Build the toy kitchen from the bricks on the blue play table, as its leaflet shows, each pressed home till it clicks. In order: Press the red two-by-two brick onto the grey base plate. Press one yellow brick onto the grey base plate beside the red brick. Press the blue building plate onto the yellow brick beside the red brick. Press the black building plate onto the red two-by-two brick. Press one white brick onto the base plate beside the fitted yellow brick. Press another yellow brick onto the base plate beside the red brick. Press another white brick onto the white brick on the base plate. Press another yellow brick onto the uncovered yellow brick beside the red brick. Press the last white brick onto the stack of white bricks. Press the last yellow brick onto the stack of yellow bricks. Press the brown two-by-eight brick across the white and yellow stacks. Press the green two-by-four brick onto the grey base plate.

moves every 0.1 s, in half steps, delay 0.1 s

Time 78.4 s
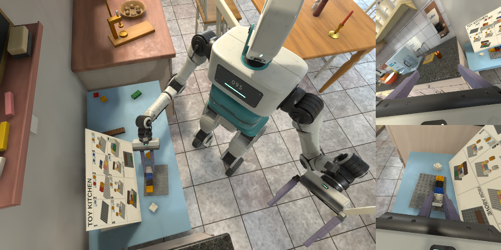C564 R460760311505570429400500492030e493722422 L583670249428536441457543579128e649714314

R501524502
R501526502
R503528503506500501500
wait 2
R501514504503500500500
R501504504503500500516
R503502503
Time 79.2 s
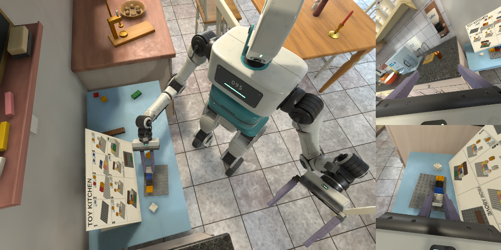C564 R460760310505570429400500492030e493722423 L583670249428537441457543579128e649714314

R501500502
R501500502500500500500
hold
hold
hold
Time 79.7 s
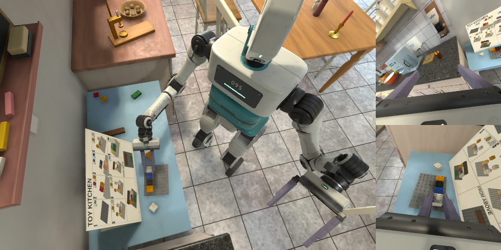C564 R460760311506571429400500492036e494722423 L583670249428537441457543579128e649714313

hold
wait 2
R500488500
R498476501500498500500
R499468506503488500500
R502466512506478501514
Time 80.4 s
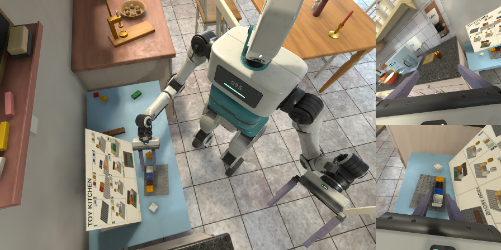C564 R460757311506571430400500492046e493722423 L583670249428537441457543579128e649714313

R498476527510472502500e462480497
R495488545510468502500e462480507
R490498562510466502500e462478520
R486508572510466502500
R489516566510466502500
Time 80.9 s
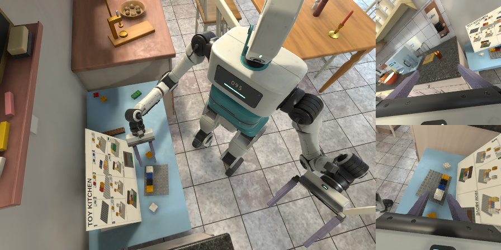C564 R459752321522576439406499466060e482717425 L583670249428537441457543579128e650714313

R491524553511466504500
R496528537509468505500
R498528522507474505500
R500524510504484502500
R501516502
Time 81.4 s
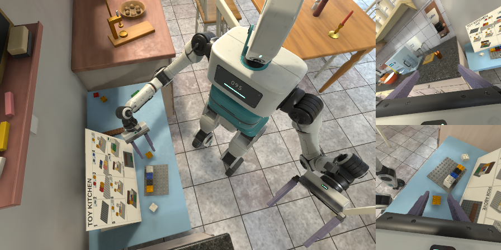C564 R457758333535582454420500440060e475711427 L583670249428537441457543579128e650714313

R502508499
hold
hold
R502506499
R503514500
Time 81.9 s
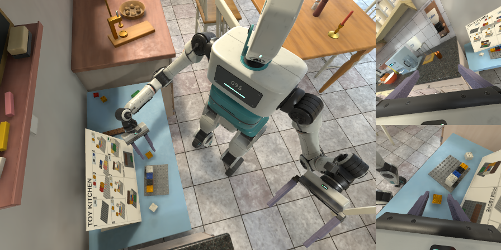C564 R457760334536582455422500438060e475711426 L583670249428537441457543579128e650714313

R504524499
R503528500
R503524500
R500516500
hold
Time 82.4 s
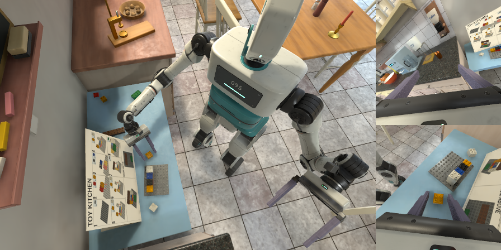C564 R458766334536582455422500438060e477712426 L583670249428537441457543579128e650714313

R500502500
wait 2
R500500500500500500460
R500500500500500500460
R500500500500500500460
hold
R500500500500500500460
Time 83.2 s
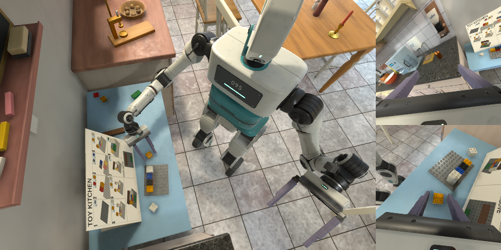C564 R458767334536582455422500438048e477712426 L583670249428537441457543579128e650714313

R500500500500500500469
hold
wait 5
R500486500e504502499
R500470497500504500500
R500448484500514500500
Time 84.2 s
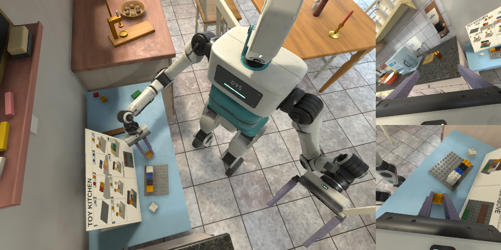C564 R458765334535582455421500438030e477713425 L583670249428537441457543579128e650714313

R501432469500524500500
R504432441500528500500
R509444416500530500500
R511462402500526500500e510502426
R511476396498524501500
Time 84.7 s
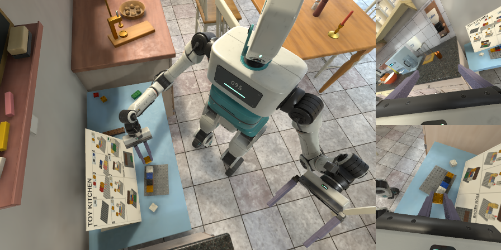C564 R459750321525582449410500456030e476712420 L583670249428537441457543579128e650714313

R512490393498524501500
R510500394498524501500
R509520406498528501500
R506540421498532501500
R502548452498526501500
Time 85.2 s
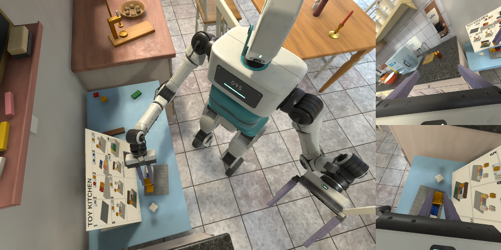C564 R462750291511582444402500481030e481710398 L583670249428537441457543579128e650714313

R499546480500516500500
R497536497500508500500e517510499
R498522501e514508502
hold
hold
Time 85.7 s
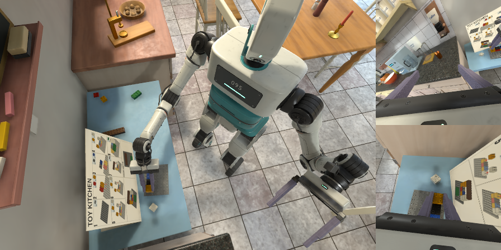C564 R462758287505582443400500492030e487712394 L583670249428537441457543579128e650714313

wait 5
R501502502
R503504500500502500500
R501504502
R501502502
R500504503
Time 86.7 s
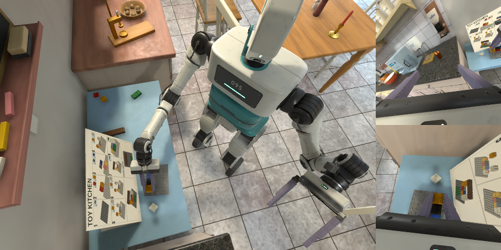C564 R462759287504582443400500492030e487713395 L583670249428537441457543579128e649714313

R500504500
R500508500
R500512500
R500518500
R501524502503500500500
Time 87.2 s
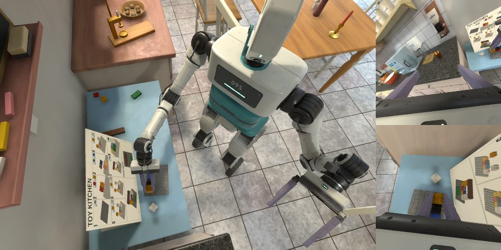C564 R462760287504582442400500492030e487713395 L583670249428537441457543579128e649714313

R501520502
hold
hold
R500512503
R500504503500500500516
R500502503
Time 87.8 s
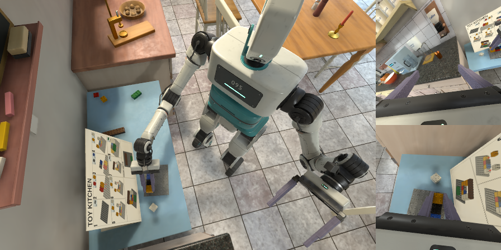C564 R462760287504582443400500492030e487713395 L583670249428537441457543579128e649714314

R501502502
hold
hold
hold
R500486500
R500472500500502500500
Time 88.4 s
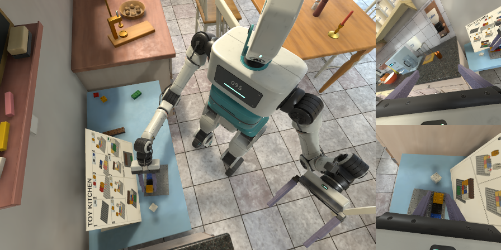C564 R462761287504582443400500492046e487713395 L583670249428537441457543579128e650714313

R497460497502512499500
R498456491503522500514
R505466478504530499500e498488478
R512484464504534499500e496480467
R514498453503536500500e500476459
